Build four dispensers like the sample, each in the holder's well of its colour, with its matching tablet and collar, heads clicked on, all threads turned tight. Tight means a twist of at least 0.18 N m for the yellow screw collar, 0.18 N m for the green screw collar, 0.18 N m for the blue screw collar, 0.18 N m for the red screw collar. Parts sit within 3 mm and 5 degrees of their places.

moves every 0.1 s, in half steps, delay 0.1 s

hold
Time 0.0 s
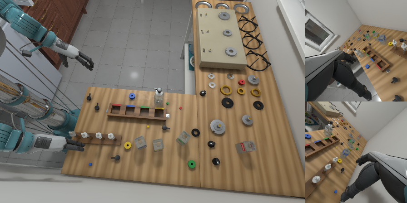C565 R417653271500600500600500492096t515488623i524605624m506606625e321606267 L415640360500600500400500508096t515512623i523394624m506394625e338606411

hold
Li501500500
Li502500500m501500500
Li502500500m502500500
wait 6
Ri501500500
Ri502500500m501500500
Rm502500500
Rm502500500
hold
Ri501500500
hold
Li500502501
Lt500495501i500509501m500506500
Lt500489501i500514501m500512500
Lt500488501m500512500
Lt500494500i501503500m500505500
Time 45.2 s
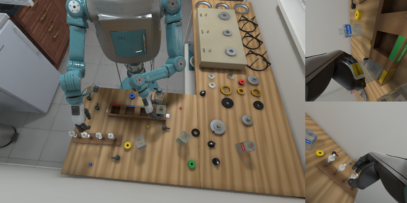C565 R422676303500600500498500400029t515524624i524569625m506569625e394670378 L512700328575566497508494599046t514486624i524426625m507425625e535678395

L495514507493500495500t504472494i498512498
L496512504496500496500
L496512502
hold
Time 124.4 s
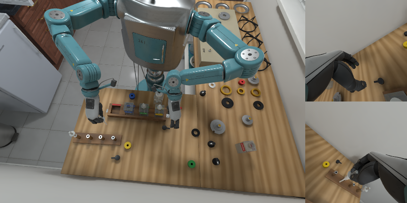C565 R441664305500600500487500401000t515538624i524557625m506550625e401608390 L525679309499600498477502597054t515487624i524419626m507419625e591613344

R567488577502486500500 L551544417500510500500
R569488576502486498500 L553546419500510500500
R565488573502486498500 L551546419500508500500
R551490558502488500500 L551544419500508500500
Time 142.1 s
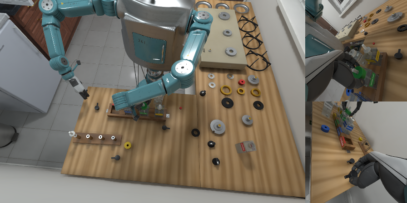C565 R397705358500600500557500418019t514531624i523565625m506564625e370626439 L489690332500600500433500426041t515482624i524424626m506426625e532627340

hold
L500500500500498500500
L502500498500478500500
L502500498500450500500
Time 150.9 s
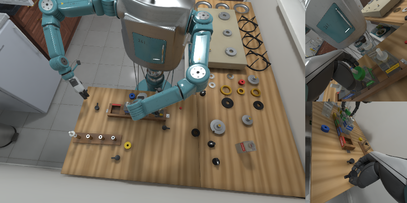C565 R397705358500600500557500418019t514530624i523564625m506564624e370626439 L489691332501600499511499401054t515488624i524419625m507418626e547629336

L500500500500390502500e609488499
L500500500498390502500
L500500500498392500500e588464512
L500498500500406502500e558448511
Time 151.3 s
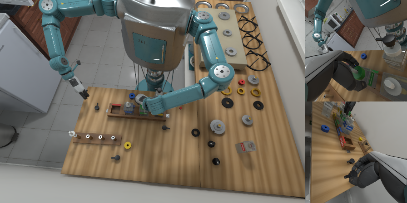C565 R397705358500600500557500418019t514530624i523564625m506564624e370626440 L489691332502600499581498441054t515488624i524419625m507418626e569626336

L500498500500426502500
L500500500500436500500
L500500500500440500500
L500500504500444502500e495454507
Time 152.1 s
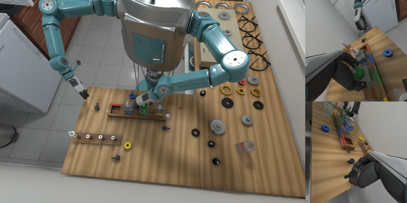C565 R397705358500600500557500418019t514530624i523564625m506564624e370626440 L489691332502600501595498532054t515488624i524419625m507418626e578613339

L500500498498404500500
L498500498498394500500
L498498496498390500500
L498500500498390500500e402520487
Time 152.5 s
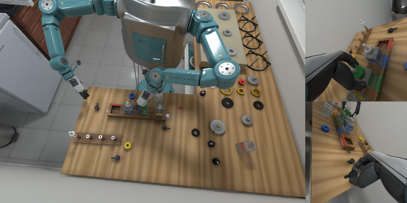C565 R397705358500600500557500418019t514530624i523564625m506564624e370626439 L489691332501600501551499586054t515488624i524419625m507418626e573623337

L500502500500390498500e393510495
L500500500500390498500e396500502
L500500502500392498500t500497500i500502500m500503500e398482510
Rt502523492i499488497 L500500502498406498500m500502499e415484514
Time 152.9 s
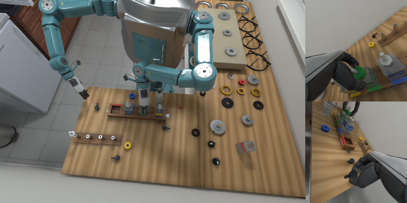C565 R397705358500600500557500418019t514530624i523564625m506564624e370626440 L489691332500600501472499596054t515488624i524419625m507418626e553626335

L498500500500426498500t501490499i499505500m500505499e439494513
L500500500500454498500t500496500i500504500m500504500
L500500500500480500500t500493500i500508500m500509500
L500500500500494500500t500494500i500508500m500508500e494494501
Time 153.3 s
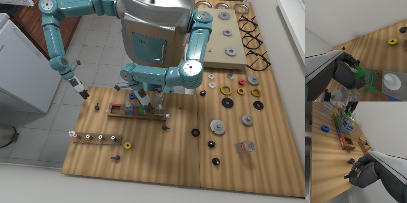C565 R397705358500600500557500418018t514530624i524564625m506564624e370626439 L489691332501600500431500573042t515481624i524424625m507424625e540624338

L500500500500496500500t500491499i500504499m500503499e496486500
Lt501482496i499507498m499505498e498490500
L500500500t502475492i499511497m499509496
Lt502478493
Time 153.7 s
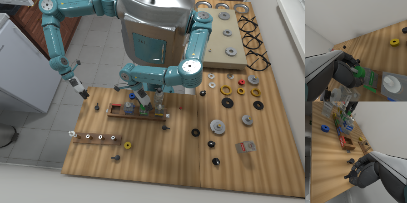C565 R397705358500600500557500418018t514530624i524564625m506564624e370626440 L489691332500600500429500571032t515475624i524428625m506428625e539623338

Lt502477493i498514497m500512496
L500500500500502500500t502478494
L500500500500524500500
L500500500500552500500
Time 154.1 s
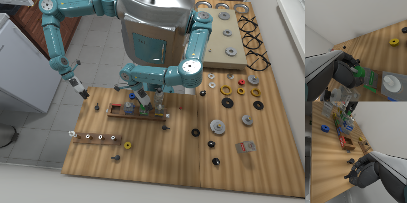C565 R397705358500600500557500418018t514530624i524564625m506564624e370626440 L489691332500600500431500573031t515475624i524428625m506429624e539623338

L502500500500580500500e545472493
L502500498500598500500
L500500500502606500500
L500500500502608500500e592474495
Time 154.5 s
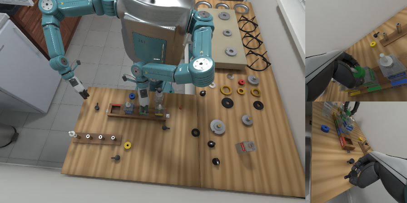C565 R397705358500600500557500418018t514530624i524564625m506564624e370626439 L489691332501600500477500597031t515476624i524429625m506429624e548618336

L500500500500610500500
L500500500500610502500e594478509
L502500500502610502500
L502502500502606500500e552468514
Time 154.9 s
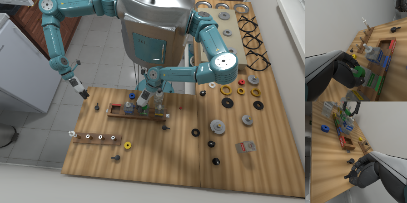C565 R397705358500600500557500418018t514530624i524564625m506564624e370626440 L489691332501600500564499577031t515476624i524429625m506429624e568613337

L500500498500580502500
L500500498502550502500
L500500500502536500500
L500500500500534500500e475456507
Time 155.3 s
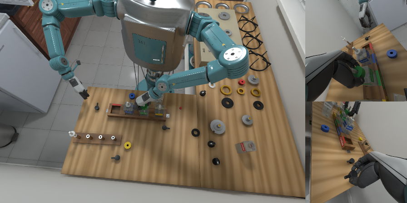C565 R397705358500600500557500418018t514530624i524564625m506564624e370627440 L489692332501600500594499534031t515476624i524429625m506429624e575607339

L500500500500532500500e467454508
L500500498500532500500e478474505
L498502496500534500500t501476492m500510497
L498500498500542500500
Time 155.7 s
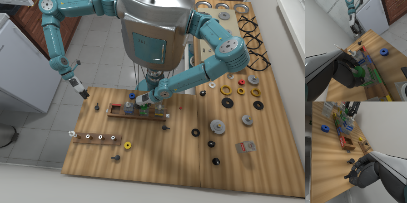C565 R397705358500600500557500418018t514530624i524564625m506564624e370626439 L489692332501600500599499510031t515476624i524429625m506429624e569599340

Rt504523492i497488496m500491497 L500500502500550500500e547598486
L502500500500552500500e531598490
L502500500500554500500
L500502500500574500500
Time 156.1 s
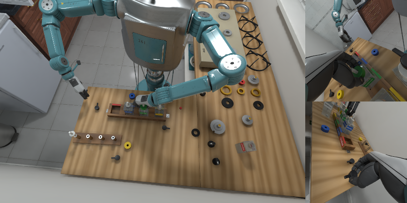C565 R397705358500600500557500418019t515530624i523564625m506564625e370626439 L489692332501600500597499475031t515475624i524429625m506429624e576617338

L500502500500594500500
L500502500500606500500
L500500500500610500500e403522493
L500500502500610500500
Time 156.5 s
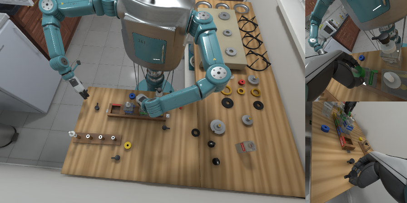C565 R397705358500600500557500418019t515530624i523564625m506564625e370626439 L489692332500600500558500418031t515475624i524429625m506429624e566628336

L500502502498608500500e396502506
L500502500498594498500
L500500500498574498500e427488511
L502500500500544498500t497477493
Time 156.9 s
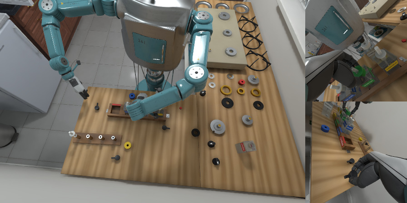C565 R397705358500600500557500418019t515530624i523564625m506564625e370626439 L489692332499600500489500401031t520475624i523428625m506430624e546630337

L504502500498518498500t493476493
hold
Lt490476493
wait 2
Lt489476492
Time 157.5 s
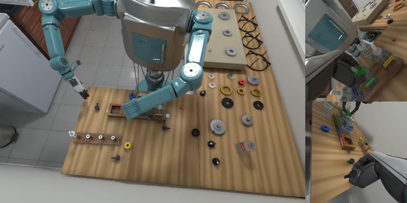C565 R397705358500600500557500418019t515530624i523564625m506564625e370626439 L489692332499600500477500403031t522475624i523428625m505431624e541628337

hold
Lt488476492i500513497
hold
hold
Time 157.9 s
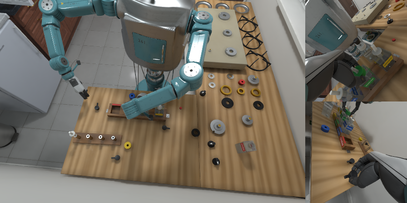C565 R397705358500600500557500418019t515530624i523564625m506564625e370626439 L489692332500600500477500403031t520475624i523428625m505430624e541628337

Lt493481495i499510498m501507498
Rt502523492 Lt496493498i500504499m501503499
Lt501500500i500499500m500501500
Lt500501500i500498500m500499500
Lt500501500i500498500m500498500
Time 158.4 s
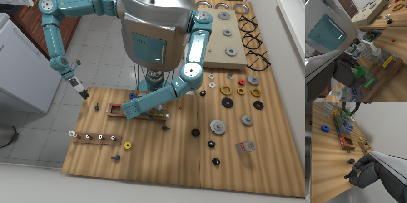C565 R397705358500600500557500418019t514530624i523564625m506564625e370626439 L489692332500600500476500403034t521477624i524428625m505429625e541628337

L500500500t499501500i500497500m500498500
Lt499506500i500495500m500495500
Lt497511500i500492500m500491500
Lt496509500i500494500m501493500
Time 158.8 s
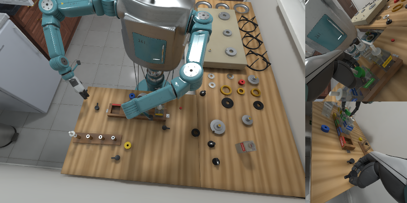C565 R397705358500600500557500418019t514530624i523564625m506564625e370626439 L489692332500600500476500403042t520481624i524423625m505425625e541628337

Lt497505500
Lt498501500
Lm500499500
Lt499500500
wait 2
R500474500 L500474500
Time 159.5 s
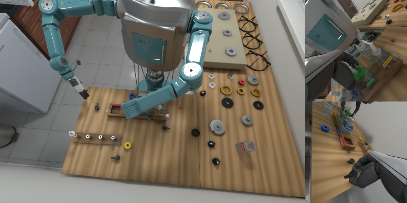C565 R397705358500600500557500418019t514530624i523564625m506564625e370626439 L489692332500600500476500403054t516488624i524419625m506419625e541628337

R504446498 L500442500
R523424493 L504414500
R546422484 L511406495500496500500t500503500i500497500m500497500e518446498
R572436475 L540426481500472500500t500508500i500491500m500491500
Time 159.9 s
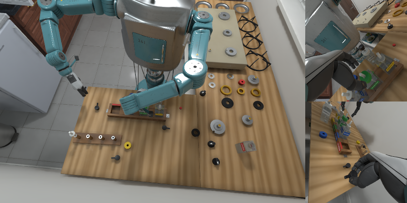C565 R399695357500600500557500418019t514530624i523564625m506564625e370623441 L489681332500600499476499403054t516488624i524419625m506419625e542623337

R589456469 L569456468502446500500t500509500i500491500m500491500
R599468466e515470438 L590486457502432500500
R600470464e522466429 L597506454500426500500e627500503
R599470466e528468426 L599514454500426500500i500499500e629502517
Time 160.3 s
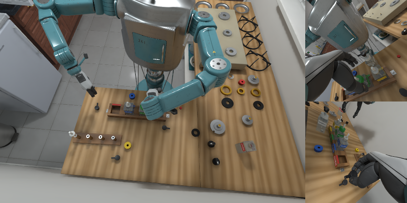C565 R419683350500600500557500418019t514530624i523564625m506564625e372617432 L505670324500600499517499401072t515497624i524409625m506409625e561617336

R599470468e531470426 L600512456500426500500e622504528
R601470468e539472425 L602514458500426500500e615506537
R601470466e548472426 L604514458500426500500e608506546
R599472466e550476428 L604514461500426500500
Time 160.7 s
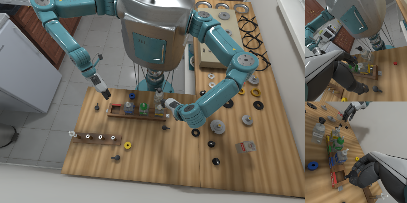C565 R441677343500600500557500418019t514530624i523564625m506564625e379610416 L527673315500600499567499426074t515498624i524409625m506409625e588618341

R597472466e556474431 L602514464500426500500
R599470466500498498500 L605514465500426500500
R599470466 L605514467500426500500
R599470466 L605516469500426500500
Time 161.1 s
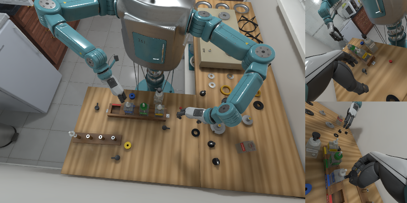C565 R460671336500600500557500418019t514530624i523564625m506564625e391604401 L547676308500600500594500466074t515498624i524409625m506409625e608619354

R597474466e578482444 L605514469500426500500
R595488469e580490448 L605514469500426498500
R585506472e575500455 L605514469498426498500
R554528481e551514468 L605514467498426500500
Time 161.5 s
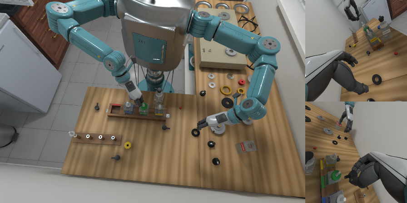C565 R481666329500600500558500418019t514530624i523564625m506564625e408601388 L570679302500600501597499522074t515498624i524409625m506409625e621623368

R521540491 L603512468500426500500
R504530498 L603514468500426498500
L602514464500426498500
L604514463498426500500
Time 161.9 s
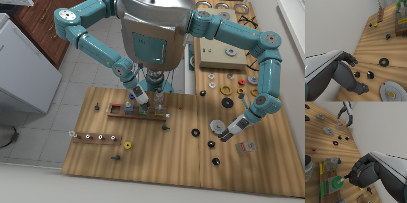C565 R489673327500600500558500418019t514530624i523564625m506564625e415605384 L596683294501600500565499576074t515498624i524409625m506409625e627625378

L604514463498426500500
R498500500 L600514462500428498500
L594514463500430498500
L577510469498442498500
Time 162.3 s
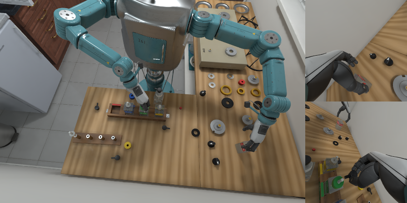C565 R489673327501600500558500418019t514530624i523564625m506564625e415605384 L618686286500600501516499599074t515498624i524409625m506409625e628625380

L556508479498460498500
L529504489500478500500
hold
hold
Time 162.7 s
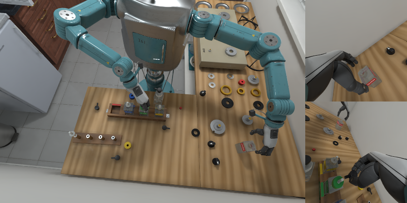C565 R489673327501600500558500418019t514530624i523564625m506564625e415605384 L628687282500600500490500599074t515498624i524409625m506409625e626625377

hold
hold
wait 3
R502508516500504500500
R501518528500506500500
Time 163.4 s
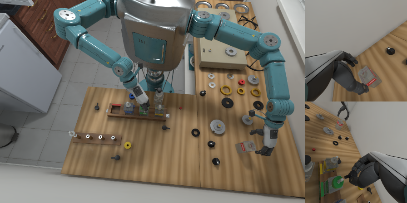C565 R489673327501600500558500418019t514530624i523564625m506564625e415605384 L628687282500600500490500600074t515498624i524409625m506409625e626625377

R501522526500504502500
R502524518500504502500
R501522508500502500500
R500520502
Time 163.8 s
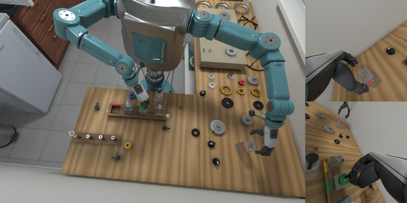C565 R489677332500600500554500416019t514530624i523564625m506564625e414605384 L628687282500600500490500600074t515498624i524409625m506409625e626625377

R500520500
R500522500
R500526500
R498530500
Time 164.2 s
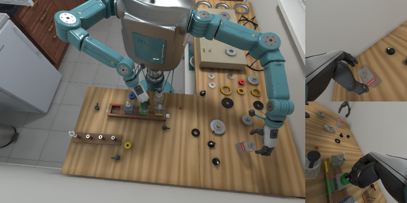C565 R489680332500600499554499416019t514530624i523564625m506564625e414608383 L628687282500600500490500600074t515498624i524409625m506409625e626625377

Rt504524491i499489496m499490496e505508495
hold
hold
hold
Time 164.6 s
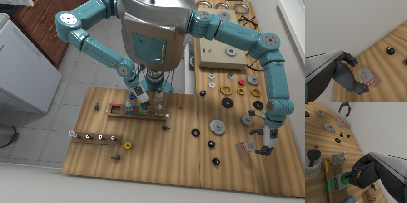C565 R489681332500600499554499416018t514530624i523564625m506564624e414608383 L628687282500600500490500600074t515498624i524409625m506409625e626626377

R498510500
R500502500
R500494500
R500488500
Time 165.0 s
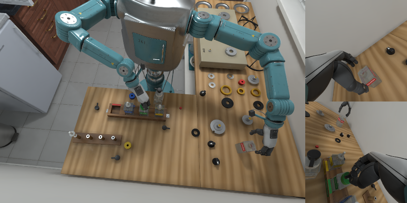C565 R489681332500600500554500416018t514530624i524564625m505564624e414608383 L628687282500600500490500600074t515498624i524409625m506409625e626626377

R500488500
hold
hold
hold
hold
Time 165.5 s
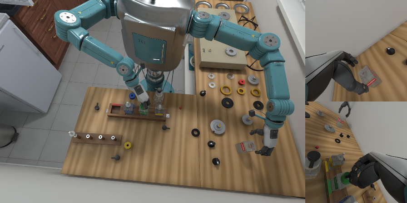C565 R489679332500600500554500416018t514530624i524564625m505564624e414607383 L628687282500600500490500600074t515498624i524409625m506409625e626626377

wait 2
R500506500t501512497i499494499m500495498
R500510500t499500500i500499500m500499500
Rt500499500i500501500m500501500
Rt500499500i500502500m500502500
Rt500499500i500502500m500502500
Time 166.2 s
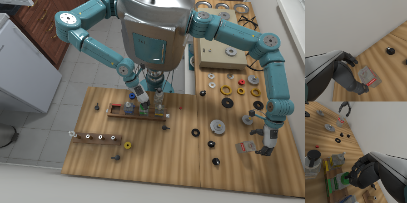C565 R489681332500600500554500416022t514528624i524565625m505565625e414607383 L628687282500600500490500600074t515498624i524409625m506409625e626626377

Rt500498500i500503500m500503500
Rt501491500i500508500m500508500
hold
Rm501505500
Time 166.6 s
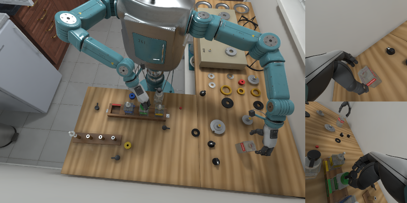C565 R489681332500600500554500416034t514522624i524572625m506572625e414607383 L628687282500600500490500600074t515498624i524409625m506409625e626626377

Ri500502500m501502500
hold
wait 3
L501514492
L502530486
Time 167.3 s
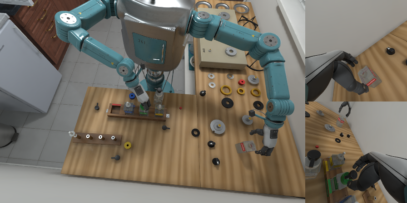C565 R489681332500600500554500416041t514519624i524575625m506575625e414607383 L628687282500600500490500600074t515498624i524409625m506409625e626626377

L503544490
L502548496t500497500i500503500m500503500
L502546500t500494500i500505500m500505500
L500538500t500492500i500508500m500508500
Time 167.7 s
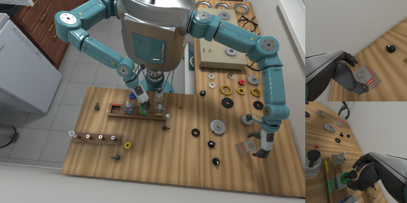C565 R489681332500600500554500416041t514519624i524575625m506575625e414607383 L629695280500600500490500600072t515497624i524409625m506410625e624627373

L500524500t500489500i500511500m500511500
L500510500t500488500i500512500m500512500
L500502500t500489500i500511500m500511500
Lt500501500i500500499m500499500
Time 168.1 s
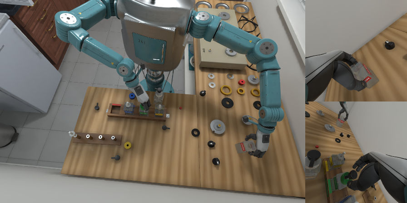C565 R489681332500600500554500416041t514519624i524575625m506575625e414607383 L629701280500600500490500600049t516486624i524421625m506421625e623628372

Lt500491499i499503499m500502499
Lt501480497i499507499m500507498
R500496500 L500496500t502473495i499512499m500512497
R496478500 L496476500t502475495i499513498
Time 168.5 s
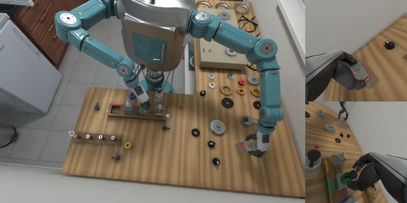C565 R489681332500600500554500416041t514519624i524575625m506575625e414607383 L629701280500600500490500600047t515484624i524422625m506422625e623628372

R488458497500502500500t501503500i500498500m500498500 L488452499t502474494i499516498m500515497
R461452491500512500500t501505500i500496500m500496500e481466522 L464438502
R431460482500522500500i500496500m500496500 L438436505
R413482478500530500500t500502500i500499500m500499500 L416448506t502473494i499514497
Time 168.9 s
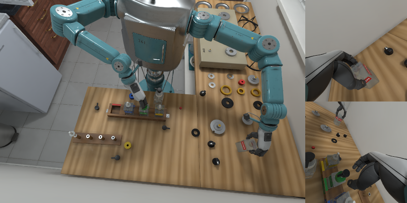C565 R483672330500600500549500413035t515522624i524572625m506572625e411603386 L623691280500600500490500600046t515484625i524423626m507423625e625626374

R404500475500532500500t501509498i499496499m500496499 L404464505
R402508475500532500500t500501500i500499500m500499500 L400472506
R400508476500532500500t500509498i499495499m500495499e465500526 L398472506
R402508475500530500500t499497501i500500501m500500501 L398472508502498500500
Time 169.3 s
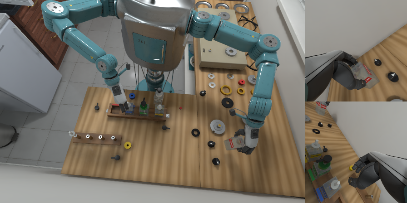C565 R462672325500600500527500404027t516527623i524569625m506569625e402602392 L603683282501600500490500600046t515485625i524424625m507423625e625625375

R402508475500530502500t500503500i500499500m500498500 L398472508
R402510475500532502500t500495502i501502501m500502501 L400474506
R402508473500532500500t500496501 L400474506e475484463
R402508475500530500500 L398474506
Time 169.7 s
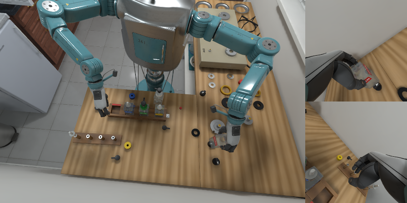C565 R441674320500600500504500400027t515527624i524569625m506568625e395604397 L581677283501600500489500599046t515485625i524424625m507423625e621624368

R402508475500530500500e486504514 L398470506
R404508475500532502500 L400472508
R411506476500530502500 L400472508
R427506482500522500500 L400474506500498502500
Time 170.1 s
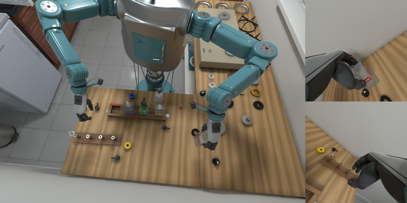C565 R420675314500600500481500402030t515524625i524569626m506569625e391606400 L559670284501600500489500599046t515485625i524424625m507423625e613620358

R448504488500516500500 L398474506
R473500493 L400474508e432478454
L400472508e426476456
L400470506t503472494m499513496e423476461
